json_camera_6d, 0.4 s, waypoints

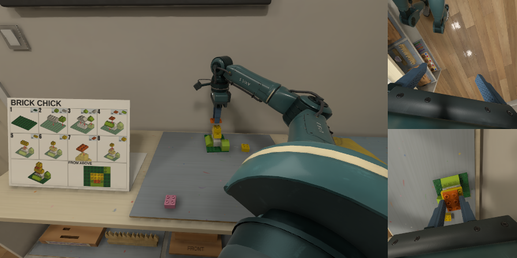R 95 -46 644, -1 85 53, -4 -53 85, 31. L -392 226 -39, 0 85 53, -66 40 -64, 110. Base. Head -49 32. Camera 447, 0 -85 -53
{"right": {"position": [0.095, -0.046, 0.644], "rotation": [-0.999, 0.009, -0.043, -0.042, -0.532, 0.845], "gripper": 0.031}, "left": {"position": [-0.392, 0.226, -0.039], "rotation": [0.752, 0.351, -0.557, -0.659, 0.401, -0.636], "gripper": 0.110}, "base": [0.000, 0.000, 0.000], "head": [-0.851, 0.562]}

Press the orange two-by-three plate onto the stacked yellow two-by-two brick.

{"right": {"position": [0.095, -0.033, 0.651], "rotation": [-0.999, 0.011, -0.046, -0.045, -0.534, 0.844], "gripper": 0.000}, "left": {"position": [-0.392, 0.226, -0.038], "rotation": [0.752, 0.351, -0.558, -0.659, 0.401, -0.637], "gripper": 0.110}, "base": [0.000, 0.000, 0.000], "head": [-0.851, 0.562]}
